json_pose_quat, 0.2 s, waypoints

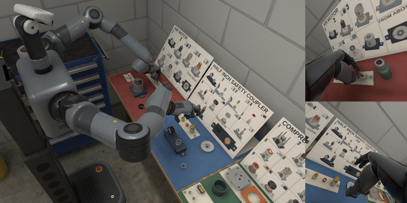R 555 -286 998, 33 -8 -94, 90 -26 34, 78, tips 17 -1 123, 28 94 125, 6 94 125, -13 40 67. L 655 150 874, 16 1 -99, -89 -43 -15, 0, tips 18 -43 122, 24 -57 122, 6 -44 75, -13 -40 67. Base. Camera 28 -845 1861, 36 60 -71, 86 -52 0
{"right": {"position": [0.555, -0.286, 0.998], "rotation": [0.134, 0.787, 0.593, 0.107], "gripper": 0.078, "thumb": [0.017, -0.001, 0.123], "index": [0.028, 0.094, 0.125], "middle": [0.006, 0.094, 0.125], "ring": [-0.013, 0.040, 0.067]}, "left": {"position": [0.655, 0.150, 0.874], "rotation": [0.048, -0.843, 0.531, -0.067], "gripper": 0.000, "thumb": [0.018, -0.043, 0.122], "index": [0.024, -0.057, 0.122], "middle": [0.006, -0.044, 0.075], "ring": [-0.013, -0.040, 0.067]}, "base": [0.000, 0.000, 0.000]}

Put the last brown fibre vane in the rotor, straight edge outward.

{"left": {"position": [0.649, 0.150, 0.895], "rotation": [0.043, -0.871, 0.486, -0.064], "thumb": [0.020, -0.051, 0.119], "index": [0.024, -0.051, 0.120], "ring": [-0.013, -0.040, 0.066]}}
